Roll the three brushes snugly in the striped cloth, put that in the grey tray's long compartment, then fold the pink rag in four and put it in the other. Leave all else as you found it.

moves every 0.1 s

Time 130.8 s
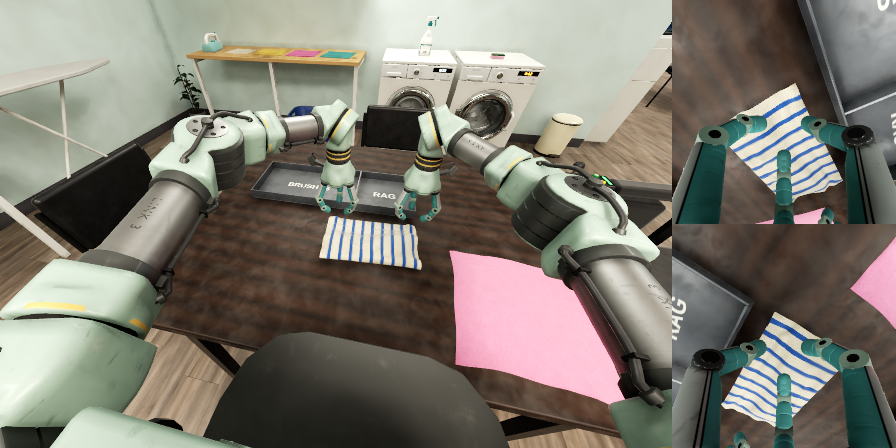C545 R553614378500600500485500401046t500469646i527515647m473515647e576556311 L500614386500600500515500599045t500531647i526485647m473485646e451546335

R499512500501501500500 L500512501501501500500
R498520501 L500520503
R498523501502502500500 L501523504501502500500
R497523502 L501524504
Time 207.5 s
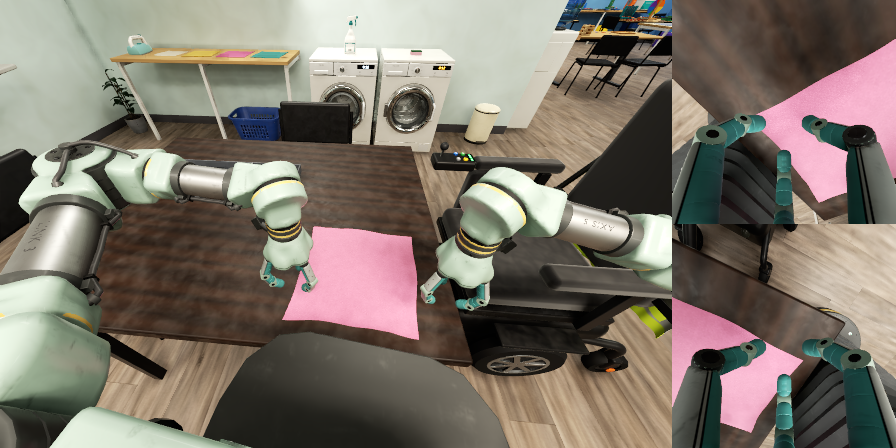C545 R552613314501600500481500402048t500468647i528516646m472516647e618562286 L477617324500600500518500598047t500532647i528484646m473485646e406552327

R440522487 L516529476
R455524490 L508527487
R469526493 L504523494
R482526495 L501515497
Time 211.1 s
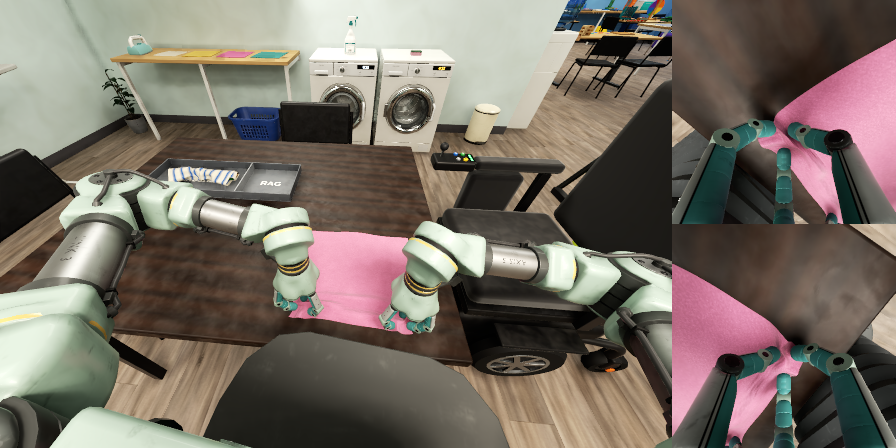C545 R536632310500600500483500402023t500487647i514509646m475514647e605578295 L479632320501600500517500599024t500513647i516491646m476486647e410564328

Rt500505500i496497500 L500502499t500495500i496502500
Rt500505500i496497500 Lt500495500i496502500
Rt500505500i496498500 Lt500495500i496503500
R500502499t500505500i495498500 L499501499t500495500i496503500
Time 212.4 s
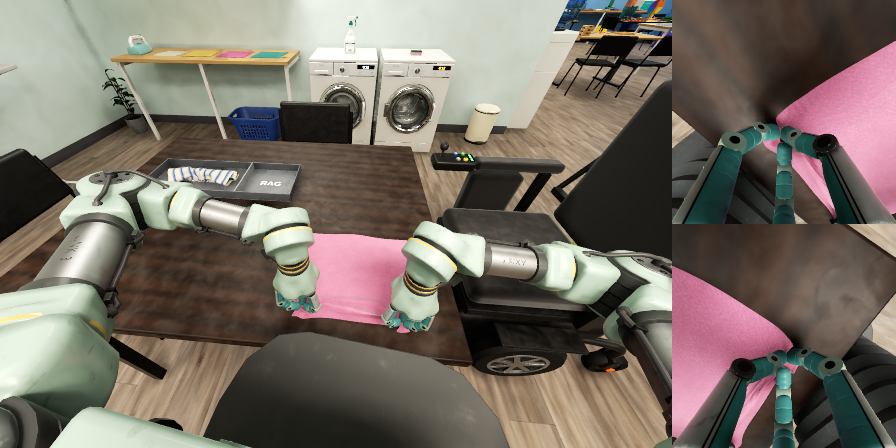C545 R536632310500600500483500402004t500496647i508507647m487507643e604577295 L479632320500600500517500599005t500504646i510492646m487493642e410564328

R498491499 L502490498
R496481500 L504480498
R496473501 L505472499
R498470501 L503470500i483512489
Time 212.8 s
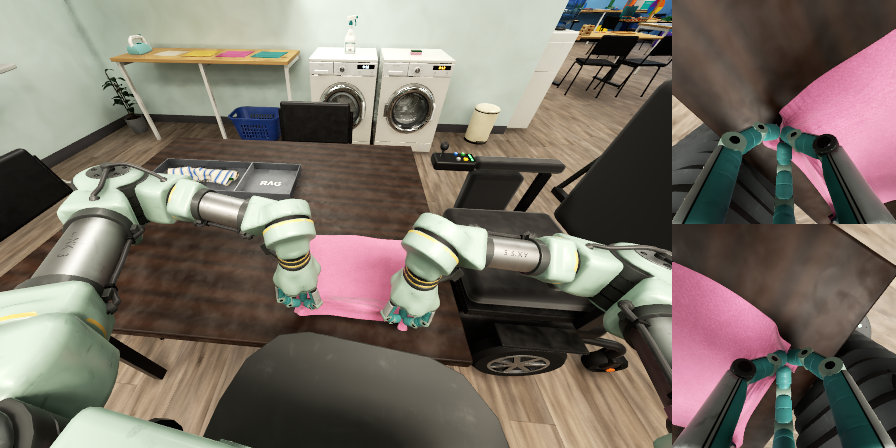C545 R535627310500600500483500402003t500497647i508507647m488507642e604575296 L480627320500600500517500599004t500504646i510492646m488494642e411561329

R499468500 L501468500
R500464500 L501464501500501500500
R500455500 L500455501
R500445501500501500500 L501446502
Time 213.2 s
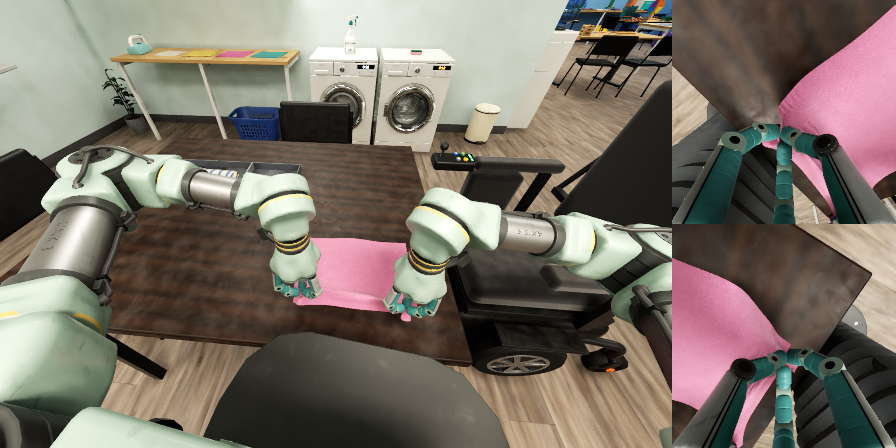C545 R535615310500600500482500402003t500497647i508507647m488507642e603567298 L480615320500600500518500598004t500504646i510492646m488493642e411554329

R500438501 L500438502
R500435501 L501435502500501500500
R500434500 L501434502
R501434500 L501434502
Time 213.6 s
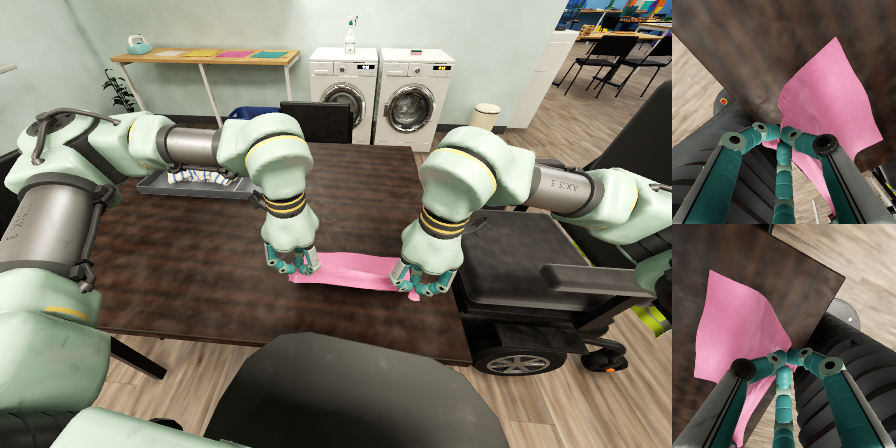C545 R535595311500600500482500402003t500497647i508507647m488507642e602553299 L480595321500600500518500598004t500504646i510492646m488493642e411542328

R501434500500501500500 L500433502
R501434501e495456497 L500434502
R500437501 L500436501500501500500
R500441500 L501441501
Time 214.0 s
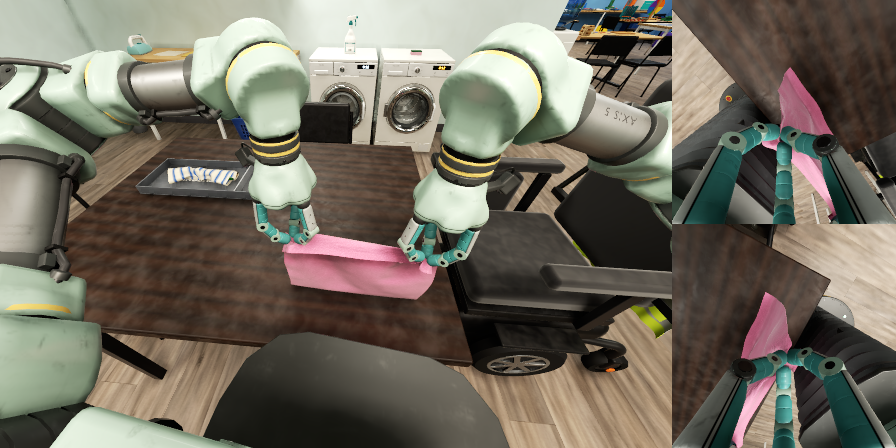C545 R535574312500600500481500402003t500497647i508507647m488507642e601538299 L480574322500600500519500598004t500504646i510492646m488493642e411528325

R500452500 L501452501
R500464499500501500500 L501464501
R500479499 L500479500
hold
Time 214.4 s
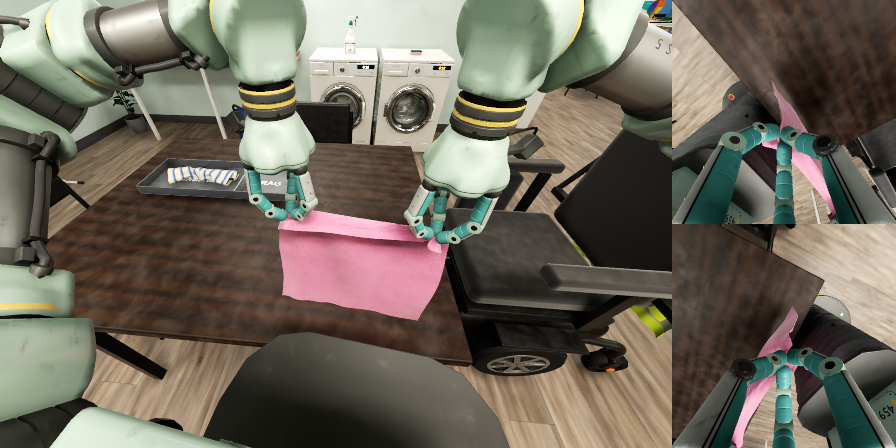C545 R535563312500600500480500402003t500497647i508507647m488507642e599528297 L481563323500600500520500598004t500504646i510492646m488493642e412520322

hold
hold
hold
hold
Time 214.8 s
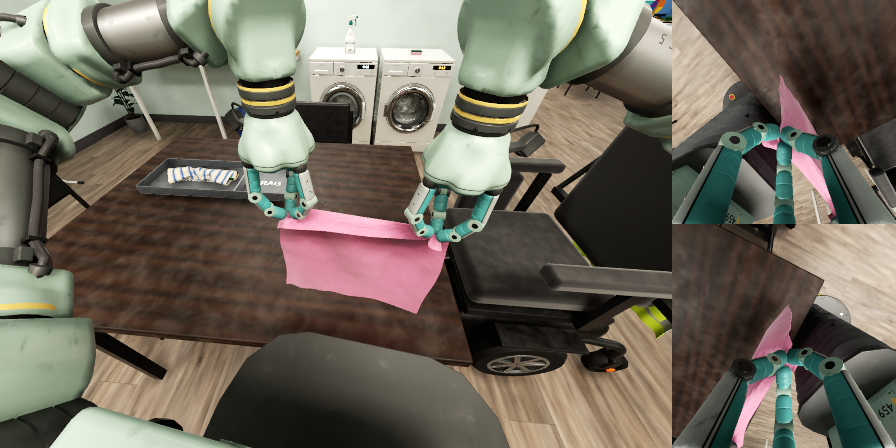C545 R535563312500600500480500402003t500497647i508507647m488507642e599528297 L480563323500600500520500598004t500504646i510492646m488493642e412519322

hold
hold
hold
hold
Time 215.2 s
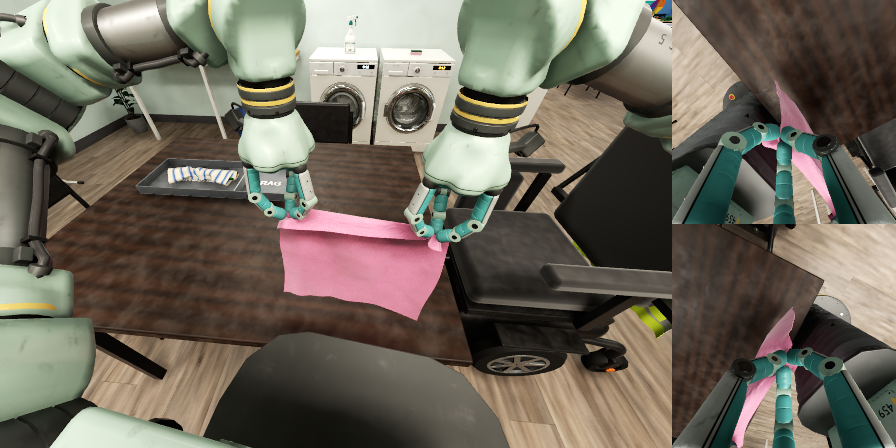C545 R535563312500600500480500402003t500497647i508507647m488507642e599528297 L480563323500600500520500598004t500504646i510492646m488493642e412519322

hold
hold
hold
hold
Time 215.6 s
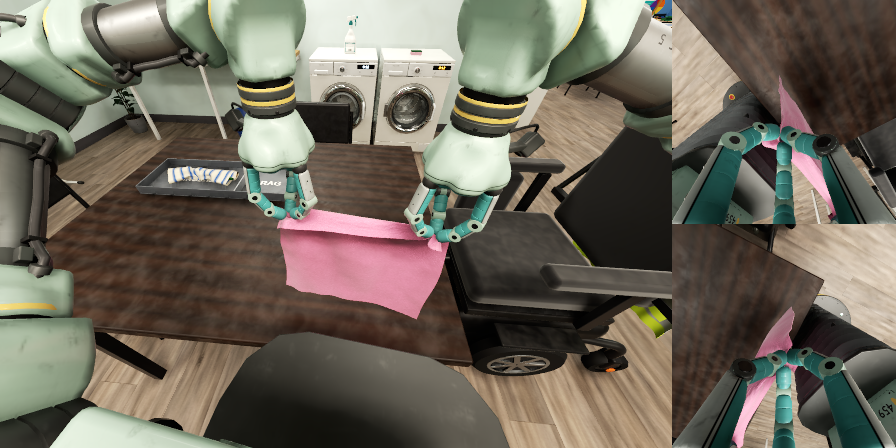C545 R535563312500600500480500402003t500497647i508507647m488507642e599528297 L480563323500600500520500598004t500504646i510492646m488493642e412519322

hold
hold
hold
R501508500 L501508500
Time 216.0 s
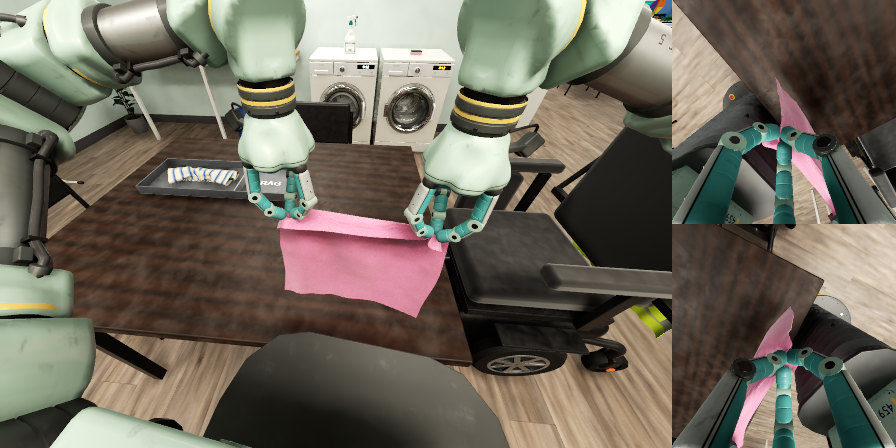C545 R535563312500600500480500402003t500497647i508507647m488507642e599528297 L480563323500600500520500598004t500504646i510492646m488493642e412519322

R501518503 L501517503
R503528513 L503528513
R505533523 L505533523
R507536531 L507536531
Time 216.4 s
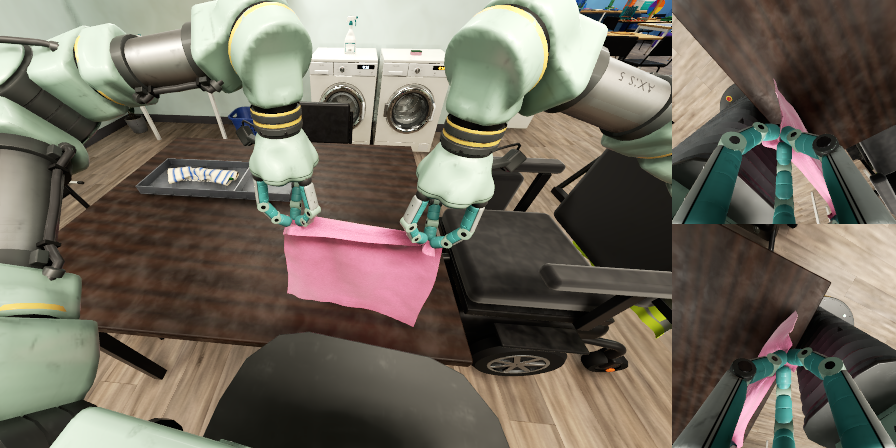C545 R536572317500600500480500402003t500497647i508507647m488507642e600533298 L481572328500600500519500598004t500504646i510492646m488493642e412524324

R508537535 L508537535
R508537536 L508537536
R508537536 L508537537
R508537536 L507537537
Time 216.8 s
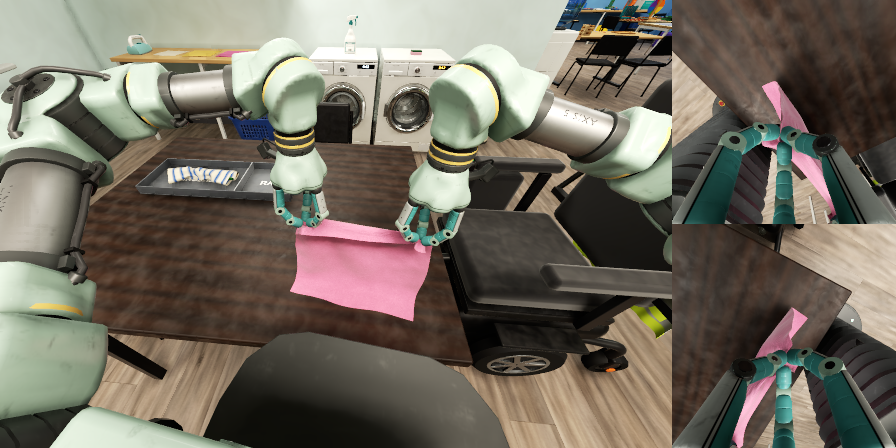C545 R539584328500600500480500402003t500497647i508507647m488507642e600540299 L484584339500600499519501598004t500504646i510492646m488493642e415531327

R508537537 L507537537
R508537537 L507537537
R508537537 L508537536
R507538533 L507538533
